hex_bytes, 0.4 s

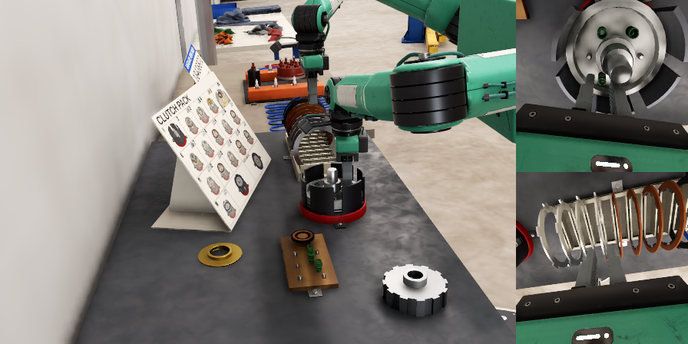R 119 403 1436, 1 100 -1, -4 1 100, 16. L 164 517 1128, 0 100 0, 12 0 99, 22. Camera 1450, -3 39 92, 100 7 0

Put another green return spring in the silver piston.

800800800800800800DA58746D15AC8097F96A4CC8
